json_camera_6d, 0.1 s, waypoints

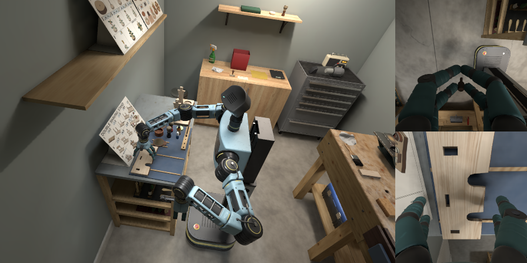R -350 153 1390, -11 74 67, 99 17 -2, 112, tips 19 -66 131, 19 66 131, -19 66 131, -19 -66 131. L -79 379 968, -11 74 67, 11 -66 74, 0, tips 19 6 130, 19 -7 130, -19 -13 131, -19 12 131. Base. Camera 1155, 11 -73 -67
{"right": {"position": [-0.350, 0.153, 1.390], "rotation": [0.132, -0.656, 0.743, 0.985, 0.170, -0.025], "gripper": 0.112, "thumb": [0.019, -0.066, 0.131], "index": [0.019, 0.066, 0.131], "middle": [-0.019, 0.066, 0.131], "ring": [-0.019, -0.066, 0.131]}, "left": {"position": [-0.079, 0.379, 0.968], "rotation": [-0.989, -0.151, 0.007, 0.106, -0.659, 0.744], "gripper": 0.000, "thumb": [0.019, 0.006, 0.130], "index": [0.019, -0.007, 0.130], "middle": [-0.019, -0.013, 0.131], "ring": [-0.019, 0.012, 0.131]}, "base": [0.000, 0.000, 0.000]}

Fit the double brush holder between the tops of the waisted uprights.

{"right": {"position": [-0.353, 0.168, 1.405], "rotation": [0.132, -0.657, 0.742, 0.986, 0.165, -0.029], "gripper": 0.112, "thumb": [0.019, -0.066, 0.131], "index": [0.019, 0.066, 0.131], "middle": [-0.019, 0.066, 0.131], "ring": [-0.019, -0.066, 0.131]}, "left": {"position": [-0.079, 0.379, 0.968], "rotation": [-0.989, -0.151, 0.007, 0.106, -0.660, 0.744], "gripper": 0.000, "thumb": [0.019, 0.004, 0.129], "index": [0.019, -0.004, 0.129], "middle": [-0.019, -0.007, 0.130], "ring": [-0.019, 0.007, 0.130]}, "base": [0.000, 0.001, 0.000]}
